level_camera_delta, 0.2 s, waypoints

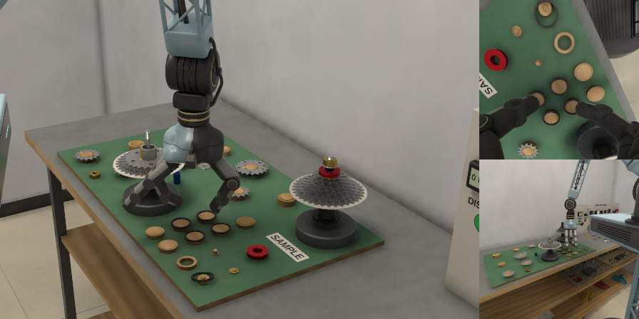R -83 647 1184, -1 100 1, -100 -1 5, 52, tips 0 -42 168, 30 125 157, 0 33 160, -30 120 161. Camera 740, 0 42 91, 100 -1 0

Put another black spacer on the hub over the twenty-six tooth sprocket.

R501516498500499499496t500504492i500500500m500500500r500505496
